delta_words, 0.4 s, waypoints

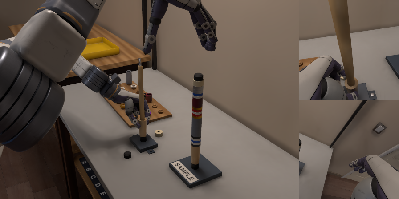R 48 198 639, 0 100 0, 98 0 19, 96, tips 15 -12 123, 21 106 124, 4 106 125, -13 107 122, -28 104 102. L -42 597 1030, 31 87 -39, -79 0 -62, 12, tips 16 -28 124, 15 -64 125, 6 -45 63, -11 -43 56, -22 -42 51. Base. Camera 1424, -1 44 90, 100 3 0

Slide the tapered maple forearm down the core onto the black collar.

R right 0 L left 7 away 10 tipaway 0 open 3t500504500i500497500m500500500r500500500l501500500 B500500500
